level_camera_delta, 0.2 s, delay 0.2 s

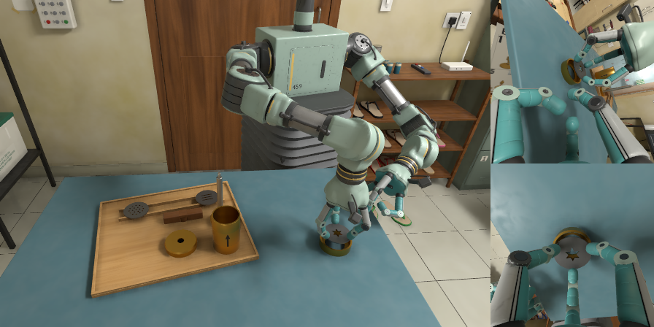R 226 549 557, 0 100 0, -82 0 57, 47, tips 0 -30 147, 29 16 147, -27 17 147. L 318 547 629, -72 34 -61, -26 -94 -22, 9, tips 0 0 147, 16 -9 108, -16 -9 108. Base. Camera 1402, 1 55 83, 100 -1 0

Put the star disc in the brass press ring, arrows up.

R500520500500500500485t500510497i487493495m512491495 L500500500500500500501t500501500i500500501m500500500 B500500500
